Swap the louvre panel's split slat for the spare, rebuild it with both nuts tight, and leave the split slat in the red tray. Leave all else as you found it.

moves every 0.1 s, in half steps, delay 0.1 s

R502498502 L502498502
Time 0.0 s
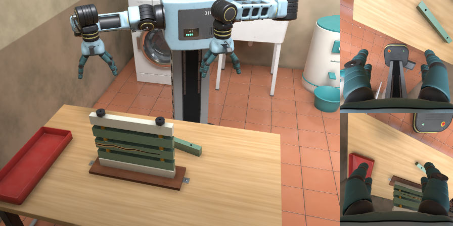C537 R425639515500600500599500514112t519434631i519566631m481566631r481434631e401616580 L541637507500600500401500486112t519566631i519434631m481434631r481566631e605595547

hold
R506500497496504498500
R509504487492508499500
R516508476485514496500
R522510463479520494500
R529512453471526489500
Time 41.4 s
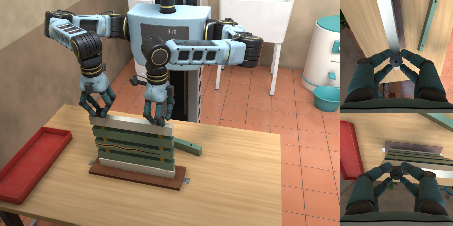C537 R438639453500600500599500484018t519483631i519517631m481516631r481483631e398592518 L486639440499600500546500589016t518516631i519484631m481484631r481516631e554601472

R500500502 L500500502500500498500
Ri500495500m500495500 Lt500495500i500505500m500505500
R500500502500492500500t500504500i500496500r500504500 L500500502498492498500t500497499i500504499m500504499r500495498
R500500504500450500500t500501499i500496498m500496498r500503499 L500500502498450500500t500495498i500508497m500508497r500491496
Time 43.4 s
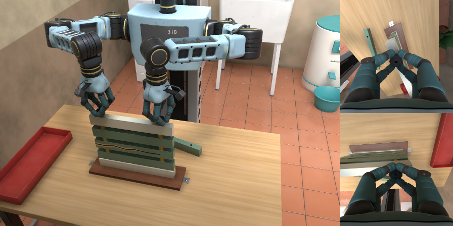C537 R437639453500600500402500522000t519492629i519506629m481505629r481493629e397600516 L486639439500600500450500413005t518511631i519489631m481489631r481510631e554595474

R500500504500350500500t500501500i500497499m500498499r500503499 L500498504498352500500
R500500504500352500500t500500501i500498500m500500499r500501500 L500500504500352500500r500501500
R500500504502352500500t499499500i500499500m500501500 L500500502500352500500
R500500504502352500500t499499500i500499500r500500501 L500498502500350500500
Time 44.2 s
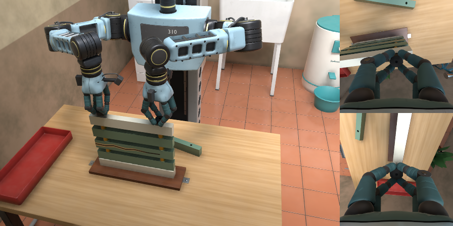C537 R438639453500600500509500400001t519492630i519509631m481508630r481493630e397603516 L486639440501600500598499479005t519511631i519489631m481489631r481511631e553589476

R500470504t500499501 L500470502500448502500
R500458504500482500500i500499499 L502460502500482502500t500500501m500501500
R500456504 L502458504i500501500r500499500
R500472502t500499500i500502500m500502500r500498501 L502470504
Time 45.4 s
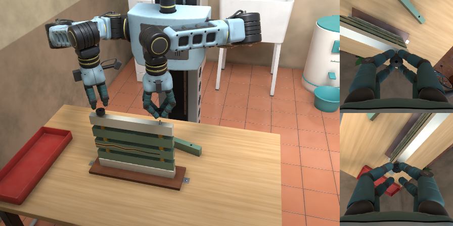C537 R437632453500600500541500409019t519482631i519517631m481517631r481483631e399600515 L487632440500600500599500512005t519510631i519489631m481490631r481511631e554586477

R502498502500504500500 L593530504500512500500m500500499
R502500502500518502500e504494500 L623548503500520500500
R504502502500538502500 L639562503500528500500
R502502502498570502500 L641580505502538498500
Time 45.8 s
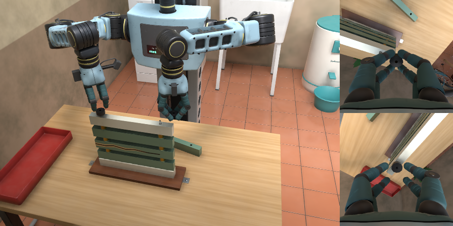C537 R437632453501600500538500408030t519477631i519523631m481523631r481477631e399600515 L499636440500600499600500506005t519510631i519489631m481489631r481511631e566588478

R500502504498598500500e500484504 L631596506502544498500m500501500e606550533
R498502504498620500500e499478508 L617612505502548498500t500501500
R498502504500632500500 L601624505500550498500
R498502502500640500500 L587634505500548498500
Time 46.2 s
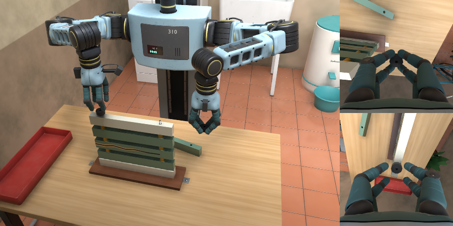C537 R438632453500600499479499402030t519477631i519523631m481523631r481477631e399596517 L525654440499600500598501478005t519511631i519489631m481489631r481511631e589599485

R500500502500642500500 L577642504500544498500
R500500502498642500500e502488504 L565650503500538500500
R498500502498642500500 L553650504500530500500m500501500r500499500
R498502504498642500500 L537636504500520500500e502536498
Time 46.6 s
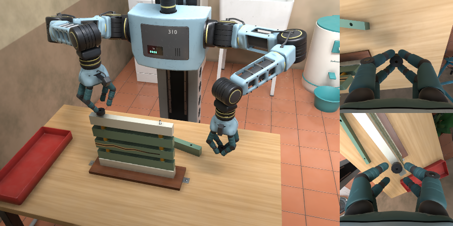C537 R438633453499600500413499451030t519477631i519523631m481523631r481477631e399594517 L538680440500600500589501454005t519511631i519490631m481489631r481511631e596609488

R498500504498640500500 L523616504
R498500502500640500500 L510582503498504498500i500500501
R498500502500642498500e502488502 L504552502
R500502502500642498500 L500526502
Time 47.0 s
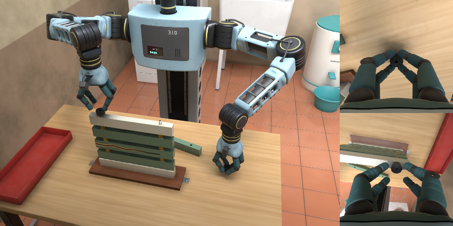C537 R438633453499600500405499532030t519477631i519523631m481523631r481477631e399593518 L542699440500600500585500448006t519511631i519489631m481490631r481511631e595614487

R500500504498642500500
R498502504498642500500
R498500504500642500500 Lt500499500i500501499
R498500502500642500500e506484503
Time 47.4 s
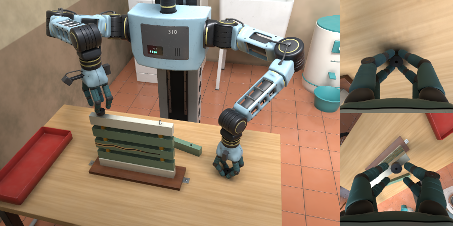C537 R438633453499600500452500588030t519477631i519523631m481523631r481477631e399591518 L542701440500600500585500448006t519511631i519489632m481490631r481510631e594614487

R500500502500640500500
R500500502500640500500
R500500502500640500500
R498502502498642500500
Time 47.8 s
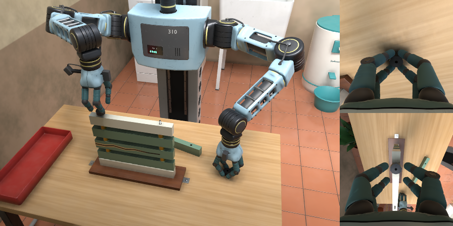C537 R438634453499600500533500594030t519477631i519523631m481523631r481477631e400589519 L542701440500600500585500448005t519511631i519489631m481490631r481510631e594613487

R498502502498642500500
R498502504498642500500
R500500504500640500500e511482505
R500502502500638500500 Lm500500501
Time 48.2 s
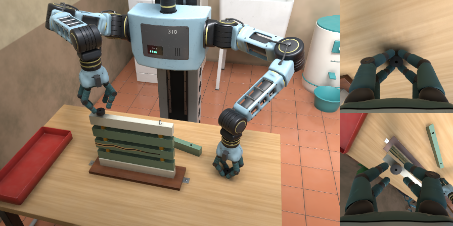C537 R438634453499600500593501538030t519477631i519523631m481523631r481477631e400587520 L542701440500600500585500448005t519511631i519489631m481490631r481510631e594613487

R500500502500634498500
R498502502498616498500
R498504504498592500500
R498516504500558500500 Lm500500499
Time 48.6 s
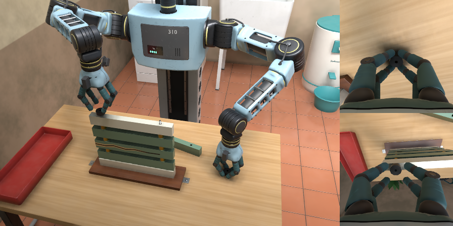C537 R438634453500600500592500461030t519477631i519523631m481523631r481477631e402584521 L542701440500600500585500448005t519510631i519489631m481489632r481510631e594614487

R498526502500530500500 Lr500499499
R498524502
hold
hold
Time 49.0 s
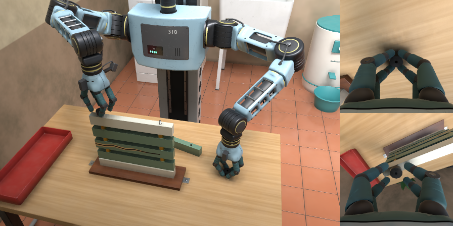C537 R438638453499600500578500438030t519477631i519523631m481523631r481477631e402584521 L542701440500600500585500448005t519510631i519489631m481489631r481510631e594614487

hold
hold
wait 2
L498498502r500500501
hold
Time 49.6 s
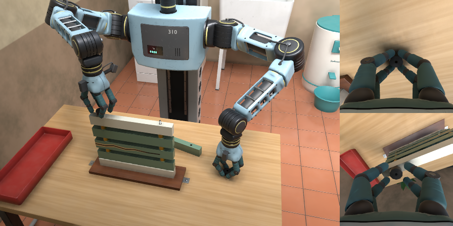C537 R438638453499600500578500438030t519477631i519523631m481523631r481477631e401584521 L542701440500600500585500448005t519510631i519489631m481489631r481510631e594614487

R498500502
L498498502
hold
hold
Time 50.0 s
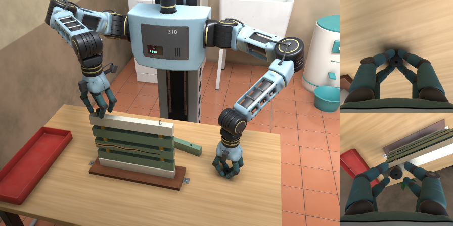C537 R438639453499600500579500438030t519477631i519523631m481523631r481477631e401584521 L542701440500600500585500448005t519510631i519489631m481489631r481510632e594614487

R496502504t500511500i500489500m500489500r500512500
R496504504 Lm500501500r500500499
R496504504t500511500i500488500m500488500r500511500 Li500502500
R496502504500492498500t500503499i500495499m500495499r500505498
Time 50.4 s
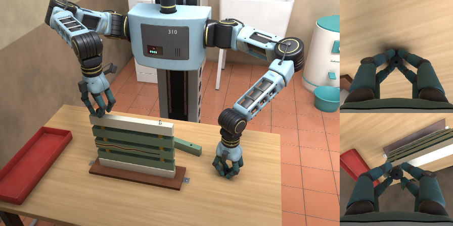C537 R438639453499600500579500438011t519487631i519514631m481514631r481487631e401584521 L542701440500600500585500448005t519510631i519489631m481489631r481511631e594614487

R498500504500452498500t500503500i500496500m500497500r500502500
R498500502500404500500t500502499i500497498m500497498r500504498
R500498502500370500500t500505498i500492497m500492497r500509497
R500498504500356500500t500508497i500488495m500488495r500514495e497516492 Li500501499
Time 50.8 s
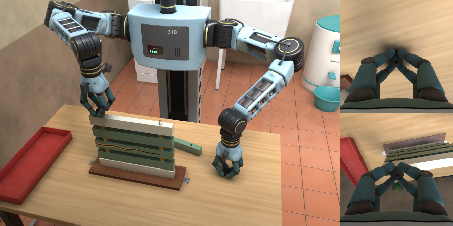C537 R437639453500600500595500468006t519489630i519511630m481511630r481490630e400586521 L542701440500600500585500448004t519511631i519490631m481490631r481511631e594614487

R500498504500352500500
R499498506500350500500
R499498506500352500500i500491496m500491496 Lr500499500
R499498506500352500500r500509496
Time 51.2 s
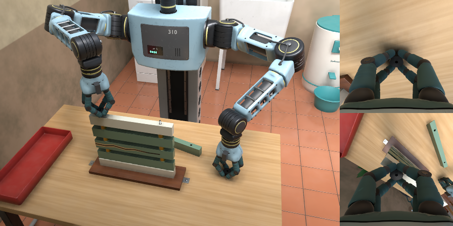C537 R438639453500600500585500552000t519494629i519507629m481508629r481493630e399588520 L542701440500600500585500448005t519511631i519490631m481490631r481511631e594613487

R498498504500352500500i500493497m500493497r500508496
R496498504500352500500t499502500i500495498m500494498r500506497
R496498504500352500500t499501500i500496499m500495499r500505498e500512496 Li500501500m500500499r500499500
R498498504500352500500i500497499m500496499r500504498 Li500500499
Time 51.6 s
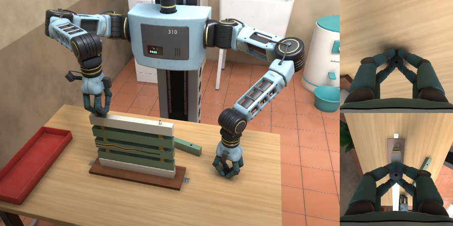C537 R438639453500600500503500600000t519493629i519506629m481507629r481493630e398592519 L542701440500600500585500448005t519511631i519490631m481490631r481511631e594614487

R498500504500352500500t500501500i500498500m500497499r500503499 Li500500499
R498500504500352500500t500499500i500499500m500498499r500502499 Li500500499
R498500504500352498500i500501500m500499500r500501500 Li500501500m500500501
R498498504500350498500t500499501m500500501
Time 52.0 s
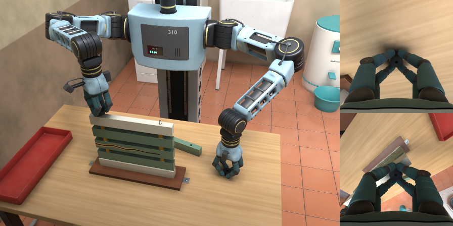C537 R438639453500600500433499574000t519493630i519506630m481507630r481492630e398594518 L542701440500600500585500448005t519510631i519489630m481489630r481510631e594614487

R498498504500350500500i500501500r500501500 Li500501501
R498498504498352500500t499499501m500501500r500501500e500508496
R500500504500352500500i500501501
R498500504500352500500r500500499
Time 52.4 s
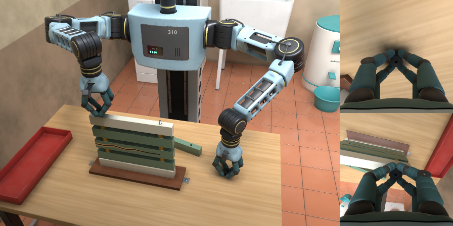C537 R437639453500600500400500495000t519492630i519508630m481508630r481491631e397596518 L542701440500600500585500448005t519510631i519489631m481489631r481510631e594614487

R498500504500352500500m500501500
R498500504500352500500t500498500i500501500r500499500
R498500504500352500500
R498500504500352500500 Lt500501500m500500499
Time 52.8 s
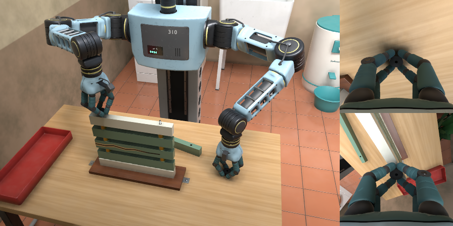C537 R438639453500600500441500419001t519492630i519508630m481509630r481491630e397598517 L542701440500600500585500448005t519510631i519489632m481489631r481510631e594614487

R498500504500352500500e502508496
R498500504502360500500t500502500i500497499m500497499r500503499
R498498502502400500500t500503499i500495498m500495498r500505498
Rt500504499i500493498m500494498r500506498 Lt500499500i500500499
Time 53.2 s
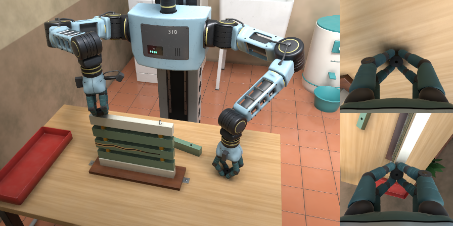C537 R438639453500600500522500402002t519491630i519509630m481509630r481492630e397600517 L542701440500600500585500448006t519511631i519490631m481489631r481510631e594614487

R498500504500482500500t500502499i500495498m500495498r500504498
R498500504t500501500i500497499m500497499r500502499
Rt499500500i500499499m500498499 Lr500500501
Rt499499500i500499500m500499500r500501500 Lm500500501
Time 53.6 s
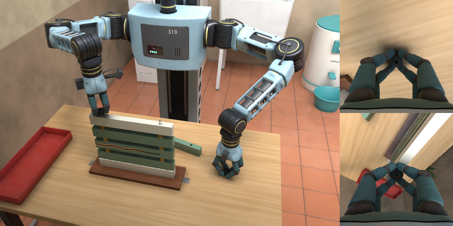C537 R438639453500600500536500407000t519492630i519508630m481508630r481492630e397600516 L542701440500600500585500448005t519511631i519489631m481489631r481510631e594614487

Ri500499500r500501500 Li500501500
R498498504500500498500t500497500i500501500m500501500r500498500 Lm500501501r500500499
Rt500494501i500505500m500504500r500494501 Lr500500499
Rt500493501i500507501m500507501r500492501
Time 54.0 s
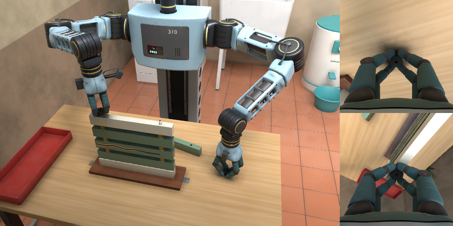C537 R438639453501600500536500407004t519490630i519510630m481510631r481491630e397600517 L542701440500600500585500448005t519511631i519489631m481489632r481511631e594614487

R498498502500506500500t500494501i500507501m500507501r500492501
R498498502500534502500i500506501m500506501r500495501
R500500502500566502500m500505500r500498500
R500500502498590500500i500501500m500501500 Lm500500499
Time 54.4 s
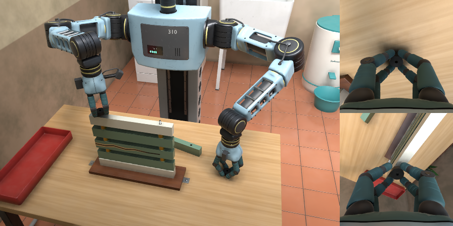C537 R437639453500600500526500403016t519484631i519516631m481516631r481484631e397600517 L542701440500600500585500448005t519511631i519489631m481490632r481511631e594614487

R500500502498600500500 Li500501500
R498500504500602500500e502490502
R498500504500596500500
R498498504500568500500
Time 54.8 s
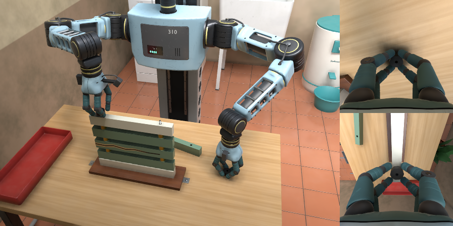C537 R438639453500600500468500405017t519484631i519517631m481517631r481484631e397599517 L542701440500600500585500448005t519511631i519489631m481490631r481511631e594614487

hold
Lr500499500
hold
hold
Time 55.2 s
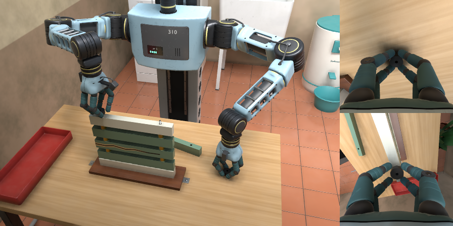C537 R437639453500600500448500415017t519484631i519517631m481517631r481484631e397598517 L542701440500600500585500448005t519511631i519489631m481489631r481511631e594614487

R500500502t500505500i500494500m500495500r500505500
R502500500
Rt500505500m500495500r500505500
R502500502500494500500t500501499i500496498m500496498r500503498
R500498502500464500500t500503497i500493496m500493496r500507496
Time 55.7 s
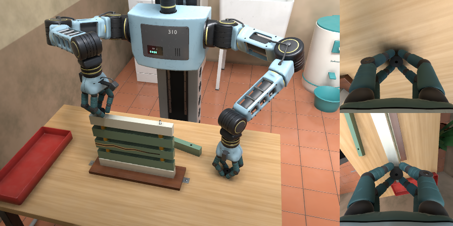C537 R438639453500600500448500415007t519489631i519512631m481512631r481488631e398598517 L542701440500600500585500448005t519511631i519489631m481489631r481511631e594614487

R498498502500428500500t500501500i500498500m500499500r500501500 Li500502499
R498498502500402498500t500502500i500497499m500497500r500503500 Lr500499499
R498500504500392500500t500504499i500493498m500493498r500507498
R498500504500390500500t500508497i500487495m500488495r500513495
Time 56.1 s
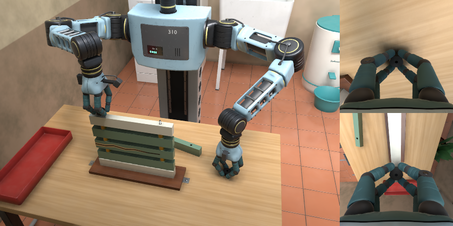C537 R438639453500600500479500402005t519489631i519511631m481510630r481489631e398599516 L542701440500600500585500448005t519511631i519490631m481489631r481510631e594614487

R500498504500396500500 Li500501500
R500484502500426500500i500488495
R500470502r500508496 Lm500500501
R498458502t500503499i500494498m500495498r500505498
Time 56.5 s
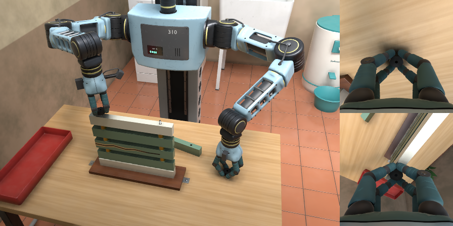C537 R438639453500600500538500407000t519493629i519507630m481507629r481493629e398600516 L542701440500600500585500448005t519511631i519490631m481489631r481510631e594614487

R498458504t500500501i500499500m500499500r500501500
R498470504
Lt500500499r500500501
Rt499500500i500499500m500499500 Li500501499m500501499
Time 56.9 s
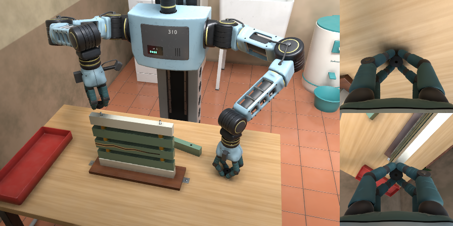C537 R438632453500600500543500409000t519492630i519507630m481507630r481492630e399597516 L542701440500600500585500448005t519511631i519490631m481489632r481510631e594614487

Rm500500501r500501500
Rt499499500i500500499m500501500
Rr500499500
Ri500501500m500501500 Lt500499501
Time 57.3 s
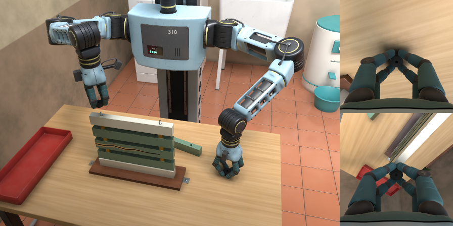C537 R438632453500600500542500409000t519492630i519508631m481507630r481492630e399597516 L542701440500600500585500448005t519511630i519490631m481490631r481511632e594614487

R498498502 Lr500499499
R492488503t500499500 Li500500501
R482480504500502500500
R459486508500510498500
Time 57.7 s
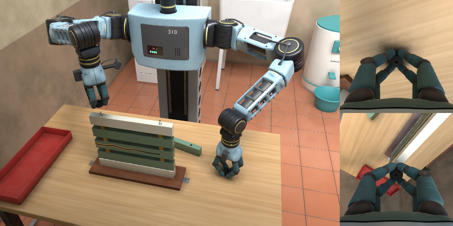C537 R437631453500600500542500409001t519491630i519509630m481508630r481491630e399597516 L542701440500600500585500448005t519511631i519490631m481490631r481511631e594614487

R433504513500522500500e465502526 Lm500499500
R410530520500544500500e446510540
R400552525500564500500e438522545 Li500501499
R406568528500584500500
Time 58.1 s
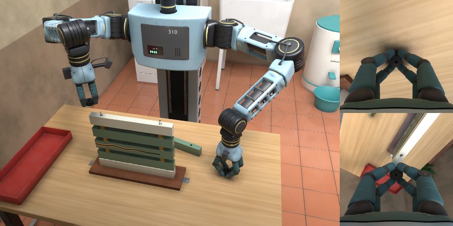C537 R428631454500600500531500405002t519491630i519509631m481508630r481491630e394597520 L542701440500600500585500448005t519510631i519489632m481489631r481510631e594614487

R421578531500594500500 Lt500500499m500501500
R439584533500602500500
R453588533500604500500
R468590536500608500500
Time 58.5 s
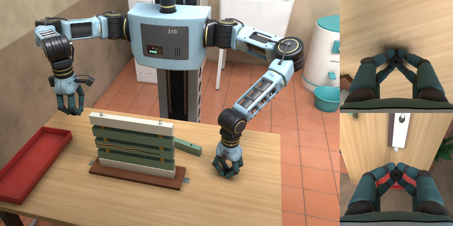C537 R414644459500600500479500402002t519491630i519509631m481508630r481491630e383603528 L542701440500600500585500448005t519510631i519489631m481489631r481510631e594613487

R478592535500608500500
R486596536500608500500
R492600537500606500500e481532526
R496604539500604500500e483528526
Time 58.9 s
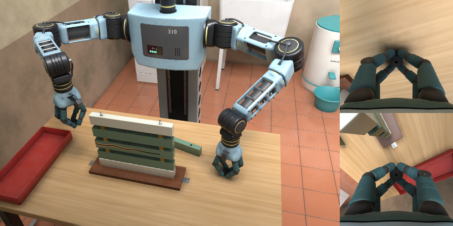C537 R409660464500600500425500434002t519491630i519509631m481508630r481491630e378609535 L542701440500600500585500448005t519511631i519490631m481489631r481510631e594613487

R498608538500600500500 Lt500500501
R498616538500588498500
R496622535500574498500
R493616527500550498500
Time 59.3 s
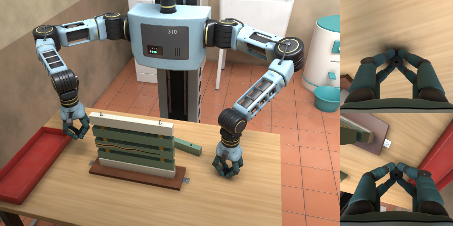C537 R408682471500600500400500494002t519491630i519509631m481508630r481491630e375617540 L542701440500600500585500448005t519511631i519490631m481489631r481510631e594613486

R494602519500528500500
R495576511
R498550504
R500524502
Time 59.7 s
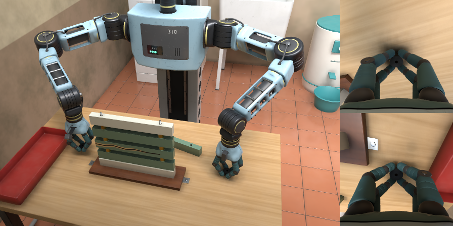C537 R407698474501600500401501511002t519491630i519509631m481508630r481491630e375621540 L542701440500600500585500448005t519511632i519490631m481489631r481511631e594613486

R500508502 Lt500500499
hold
Ri500499500r500501500
Rt500501500
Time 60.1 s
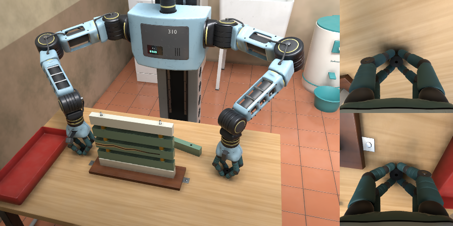C537 R407701474500600500401500511002t519491630i519509631m481508630r481491630e375623540 L542701440500600500585500448005t519511631i519490631m481489631r481510631e594613486

R500500502500502500500 Lt500506500i500493500m500493499r500507500
R500502502498502500500t500496500i500504500m500504500r500496500 L500502502498500502500t500518500i500482500m500482499r500518500
R500506502t500489501i500511501m500512501r500488501 Lt500516500i500479499m500482499r500519499
Rt500484501i500516501m500517501r500483501 L500502502t500510500i500488500m500489500r500512500
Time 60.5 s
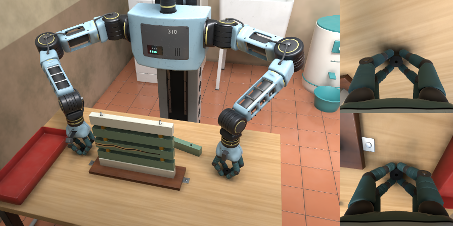C537 R407701474500600500401500512002t519491630i519509631m481509630r481491630e375623540 L542701440500600499585500448016t519516631i519484631m481484631r481516631e594614487

R500498502i500515501m500515501r500485501 L500496502502500500500i500496500r500504500
R500478502502500500500t500491500i500513500m500512500r500489500 L500478502i500502500r500499500
R500452502i500510500m500508500 L498454500500502500500i500502500
R505416508500504500500t500499500i500503500m500503500r500498500 L490428499496508500500r500499500
